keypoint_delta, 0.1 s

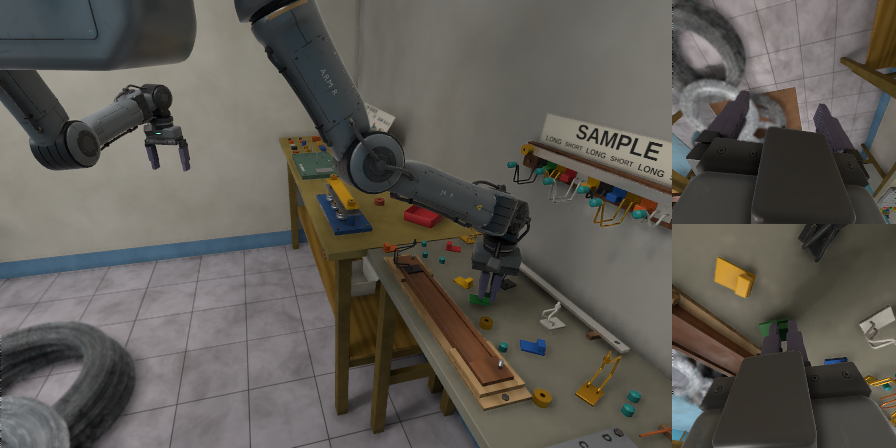R 360 530 670, 0 100 0, 95 0 -30, 13. L -525 356 1087, 0 100 0, 99 0 -15, 94. Base. Camera 1387, 0 46 89, 100 0 0

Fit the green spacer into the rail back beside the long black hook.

R487491504513500504485500501 L500500500 B500500500
